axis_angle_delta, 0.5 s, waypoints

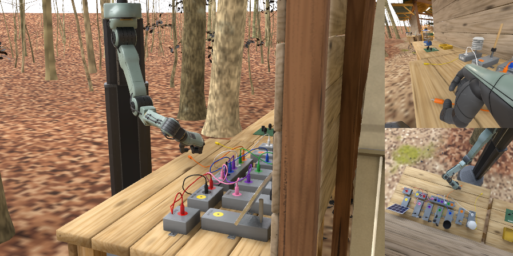R 447 295 49, -58 -1 -82, -13 99 8, 13, tips 22 33 129, 23 79 130, 8 52 90, -13 48 80. Base. Camera 2398 -20 625, -96 16 -23, 17 99 -2

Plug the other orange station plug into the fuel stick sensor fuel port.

position: -3.2 0.3 -4.4; rotation: -0.01 -0.04 1.00 8.7; gripper: 1.3; thumb: 0.0 0.0 0.0; index: 0.0 0.0 -0.1; middle: 0.0 0.0 0.1; ring: 0.0 0.0 0.1
base: 0.0 0.0 0.0
